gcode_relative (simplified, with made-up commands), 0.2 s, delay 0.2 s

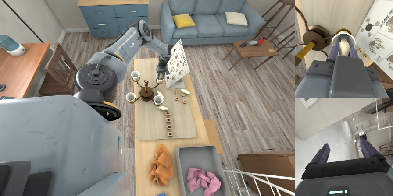R 579 -395 1560, 98 -5 18, 18 24 -95, 94. L 343 682 990, 0 0 -100, 99 13 0, 34. Base. Head 85 63. Camera 165 62 1800, 4 44 -89, 100 -9 0

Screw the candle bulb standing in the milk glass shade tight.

T2 G91 G1 X0.0 Y0.0 Z0.0 A0.0 B0.0 C0.0 S47.5
